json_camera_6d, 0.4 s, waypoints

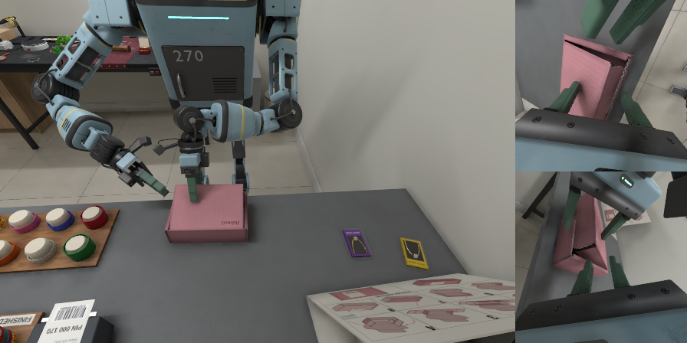R -271 51 660, 82 56 -13, 12 -39 -92, 30. L -181 58 685, 1 95 32, -10 -32 94, 76. Base. Camera 1374, 3 -72 -69
{"right": {"position": [-0.271, 0.051, 0.660], "rotation": [0.562, -0.734, 0.381, 0.118, -0.385, -0.915], "gripper": 0.030}, "left": {"position": [-0.181, 0.058, 0.685], "rotation": [-0.995, 0.042, -0.087, -0.096, -0.316, 0.944], "gripper": 0.076}, "base": [0.000, 0.000, 0.000]}

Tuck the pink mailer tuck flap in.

{"right": {"position": [-0.284, 0.052, 0.644], "rotation": [0.628, -0.714, 0.309, 0.131, -0.294, -0.947], "gripper": 0.030}, "left": {"position": [-0.182, 0.061, 0.695], "rotation": [-0.995, 0.041, -0.087, -0.095, -0.319, 0.943], "gripper": 0.076}, "base": [0.000, 0.000, 0.000]}
